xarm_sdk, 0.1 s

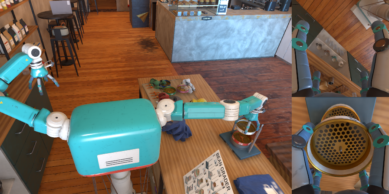R 49 -839 192, 1 1 -100, -78 63 0, 113, tips 0 -63 125, 63 0 125, 0 63 125, -63 0 124. L 333 373 462, 0 0 -100, 0 -100 0, 126, tips 0 73 123, 73 0 123, 0 -73 123, -73 0 123. Base. Camera -697 8 1073, 79 -18 -59, -21 -98 2
right.set_servo_cartesian([49.1, -839.3, 192.0, 180.0, 1.0, -128.8])
right.set_gripper_position(760)
right.move_thumb(0.0, -62.9, 124.5)
right.move_index(62.6, 0.0, 124.9)
right.move_middle(0.0, 63.3, 124.6)
right.move_ring(-63.2, 0.0, 124.3)
left.set_servo_cartesian([333.2, 372.7, 462.0, 179.9, -0.1, 0.1])
left.set_gripper_position(850)
left.move_thumb(0.0, 72.7, 123.1)
left.move_index(72.8, 0.0, 123.1)
left.move_middle(0.0, -72.8, 123.1)
left.move_ring(-72.8, 0.0, 123.1)
base.move(0.0, 0.0, 0.0)

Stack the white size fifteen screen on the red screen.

right.set_servo_cartesian([49.8, -844.6, 173.9, 180.1, 0.7, -128.8])
right.set_gripper_position(662)
right.move_thumb(0.0, -23.9, 122.4)
right.move_index(3.6, -5.0, 114.9)
right.move_middle(-1.0, 5.3, 115.6)
right.move_ring(-5.2, -5.0, 114.3)
left.set_servo_cartesian([332.9, 373.5, 462.0, 179.9, 0.0, 0.1])
base.move(-0.2, 0.0, 0.0)
